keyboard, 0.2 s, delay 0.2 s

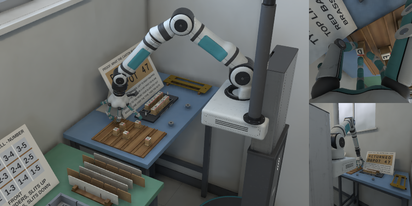R -201 1170 1823, -12 98 15, -41 8 -91, 34, tips 0 -25 147, 113 -37 129, 15 20 147, -15 21 147, -110 -36 132. Base. Camera 1220, 0 51 86, 100 1 0

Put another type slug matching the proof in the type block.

> f1 x10 thumb 0 5 0 middle -3 -3 0 ring 2 -4 0
